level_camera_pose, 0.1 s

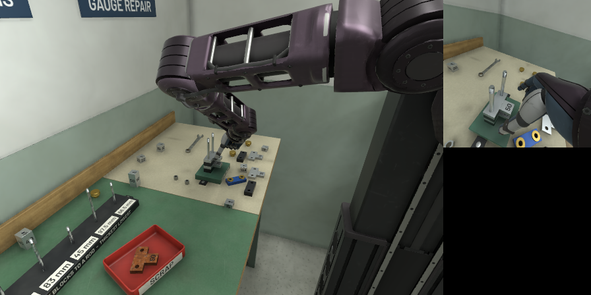R 8 396 725, -43 89 15, 32 -1 95, 52, tips 13 -5 104, 13 83 106, 5 36 62, -8 33 54, -18 32 49. Base. Camera 1344, 1 47 88, 100 -2 0
R502599431457589515532499595052t500500500i500500500m500500500r500500500l500500500 B500500500

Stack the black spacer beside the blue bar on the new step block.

R513602423457589515532500595052t500499500i500501500r500501501l500500501
